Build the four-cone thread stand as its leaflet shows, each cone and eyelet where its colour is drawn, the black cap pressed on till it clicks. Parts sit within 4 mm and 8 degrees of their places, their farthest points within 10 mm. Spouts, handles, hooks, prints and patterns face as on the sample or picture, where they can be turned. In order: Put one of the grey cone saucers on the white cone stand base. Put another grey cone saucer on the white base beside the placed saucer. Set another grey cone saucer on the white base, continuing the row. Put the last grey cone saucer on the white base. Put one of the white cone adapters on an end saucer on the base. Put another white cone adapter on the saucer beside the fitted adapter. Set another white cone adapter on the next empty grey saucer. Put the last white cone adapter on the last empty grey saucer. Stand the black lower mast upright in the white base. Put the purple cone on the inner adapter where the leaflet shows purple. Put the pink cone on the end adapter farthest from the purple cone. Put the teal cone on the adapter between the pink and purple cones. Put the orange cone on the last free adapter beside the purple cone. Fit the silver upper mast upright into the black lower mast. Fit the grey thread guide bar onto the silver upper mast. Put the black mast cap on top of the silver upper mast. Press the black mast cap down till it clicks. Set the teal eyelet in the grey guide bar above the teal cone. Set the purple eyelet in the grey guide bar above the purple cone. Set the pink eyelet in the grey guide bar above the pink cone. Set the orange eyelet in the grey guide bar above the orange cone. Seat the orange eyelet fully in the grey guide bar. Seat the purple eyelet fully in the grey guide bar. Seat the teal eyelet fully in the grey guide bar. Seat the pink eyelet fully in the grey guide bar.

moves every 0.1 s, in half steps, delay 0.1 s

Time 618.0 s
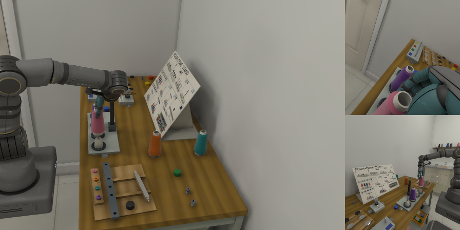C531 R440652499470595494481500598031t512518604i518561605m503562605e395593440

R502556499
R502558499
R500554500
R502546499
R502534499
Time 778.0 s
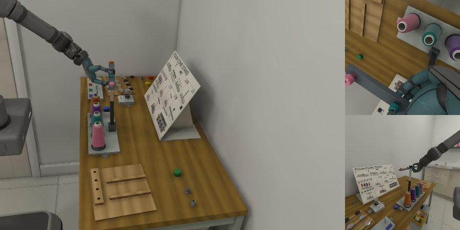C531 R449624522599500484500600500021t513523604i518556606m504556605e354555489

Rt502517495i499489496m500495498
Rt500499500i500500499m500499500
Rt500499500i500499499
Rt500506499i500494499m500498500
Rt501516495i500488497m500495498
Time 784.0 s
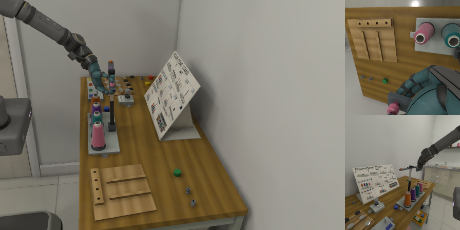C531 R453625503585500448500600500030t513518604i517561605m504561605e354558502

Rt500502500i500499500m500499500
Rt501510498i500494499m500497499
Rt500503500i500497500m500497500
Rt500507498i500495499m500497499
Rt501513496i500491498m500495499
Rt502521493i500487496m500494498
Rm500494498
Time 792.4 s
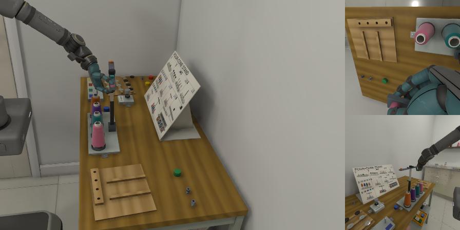C531 R453625503586500449500600500011t514527604i520550605m503551605e354558502

Rt500524490i499485494
R506500499500494500500t500521492i499487495m500492497
hold
hold
hold
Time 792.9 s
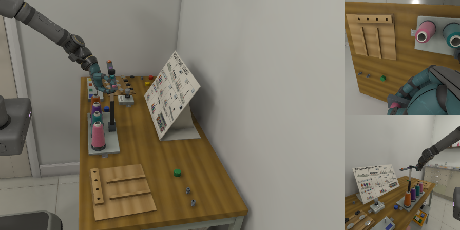C531 R454625503588500452500600500011t513527604i517550605m504551605e354558501

hold
R500500500
hold
Rt500517494i500490496m500494497
Rt500506498i500496499m500498499
Rt500499500i500501500m500501500
Rt500499500i500501500m500501500
Rt500499500i500502500m500502500
Rt500498500i500502500m500503500
Rt500495500i500506500m500506500
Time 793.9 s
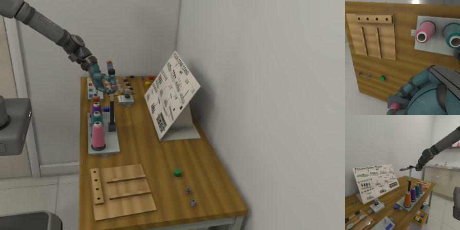C531 R454625503588500453500600500015t513525605i516552605m504553605e354558501

Rt500494500i501507500m500506500
Rt500496500i501505500
hold
R500500500
R493500499
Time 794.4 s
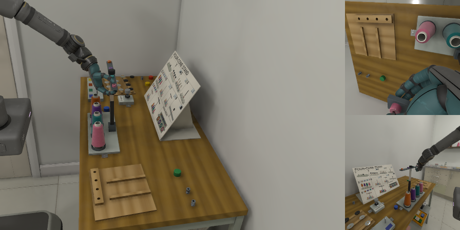C531 R454625503588500453500600500027t513519605i517559605m504559605e354558501

R482500501t500498500i500503500m500502500
R463498503t500492500i500508500m500508500
R448494509500502500500t500487500i500513500m500513500
R435486518t500483500i500517500m500517500
R427478529t500481500i500518500m500518500
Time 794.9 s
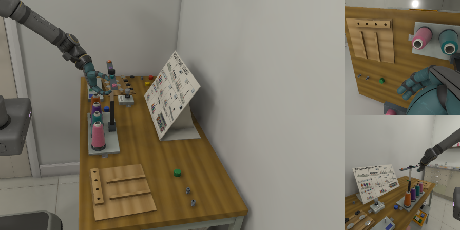C531 R448625504588500452500600500045t513511605i517568605m504569605e353556496

R425472535t500481499i500517499m500518500
R430472534
R447476527i500506499
R463482520
R481490511
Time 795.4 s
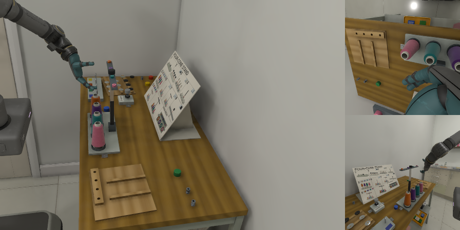C531 R434620511588500452500600500081t513490603i518589604m504589606e356554480

hold
hold
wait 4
R502502499
hold
hold
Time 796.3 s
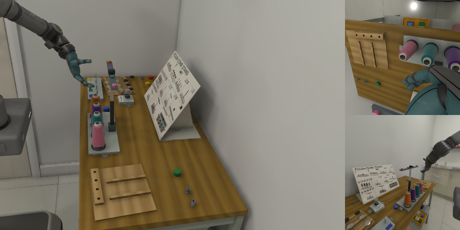C531 R432619512588500452500600500081t513490603i518589604m504589606e357554479

hold
hold
hold
hold
hold
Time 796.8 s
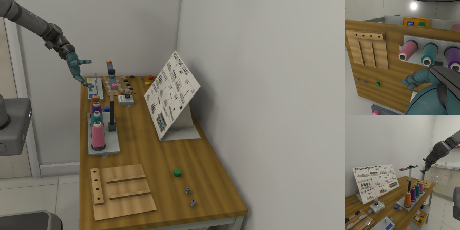C531 R432619512588500452500600500081t513490603i518589604m504589606e356554480

hold
hold
hold
hold
hold
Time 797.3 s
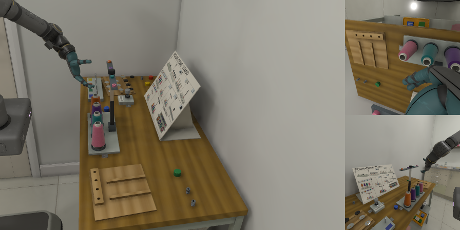C531 R432619512588500452500600500081t513490603i518589604m504589606e356554480

done
